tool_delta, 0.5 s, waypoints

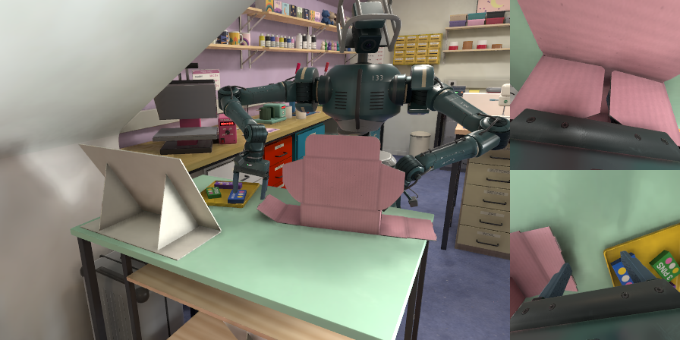R -31 420 1164, -13 99 4, -93 -13 33, 90. L 326 465 1041, -56 80 20, -33 0 -94, 45. Base. Camera 484, -1 28 96, 100 2 0

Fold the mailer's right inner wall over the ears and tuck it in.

R501498527500500500500 L506499507501500500501 B500500500
